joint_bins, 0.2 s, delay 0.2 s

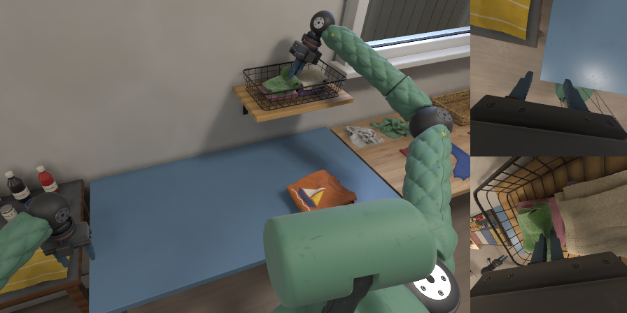R joints 103 52 -77 73 -67 99 -145, 882 -422 1190, 9 43 -90, -10 -89 -44, 8. L joints 105 83 -97 129 96 -95 41, 550 447 943, 0 0 -100, -9 -100 0, 61. Torso joints 534. Base. Camera -73 221 1714, 71 -29 -64, -39 -92 -1

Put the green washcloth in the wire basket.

128 128 128 128 128 128 128 9 128 128 128 128 128 128 128 141 128 128 128 128
